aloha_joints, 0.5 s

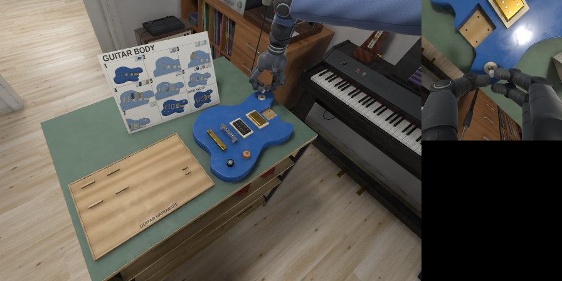R joints 113 44 -124 79 -75 19 67, 874 -476 88, -1 0 -100, 58 82 0, 3, tips 0 -14 158, 15 13 161, -15 9 159. Torso joints 637. Base. Camera 328 86 699, 51 -30 -81, -44 -90 5
[1.969, 0.774, -2.172, 1.378, -1.315, 0.334, 1.178, 0.02, 0.000, -0.014, 0.158, 0.015, 0.013, 0.161, -0.015, 0.009, 0.159, 0.637, 0.000, 0.000, 0.000]

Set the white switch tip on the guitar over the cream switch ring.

[1.968, 0.778, -2.173, 1.379, -1.312, 0.326, 1.175, 0.00, 0.000, -0.012, 0.157, 0.015, 0.010, 0.159, -0.015, 0.009, 0.159, 0.637, 0.000, 0.000, 0.000]
